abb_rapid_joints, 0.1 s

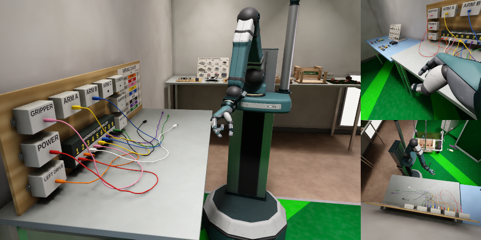R joints 13 26 139 -41 60, 556 -81 122, 60 39 -70, 54 -84 0, 18, tips 15 24 124, 15 70 125, 7 43 74. Torso joints 635. Base. Camera 1507 46 491, -90 -30 -31, -32 95 -1
MoveAbsJ [13.5,25.5,139.2,-41.1,59.7], vmax, fine, tool0;
g_MoveTo 17.7;
Set_thumb [15.3,23.7,124.2];
Set_index [15.5,69.5,125.1];
Set_middle [6.5,43.4,74.4];
Set_torso [634.9];
Set_base [0.0,0.0,0.0];

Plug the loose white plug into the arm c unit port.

MoveAbsJ [13.5,25.5,139.3,-41.2,59.7], vmax, fine, tool0;
g_MoveTo 18.2;
Set_thumb [15.4,23.5,124.2];
Set_index [15.4,69.7,125.1];
Set_middle [6.5,44.1,74.3];
Set_base [-11.0,0.5,-4.9];
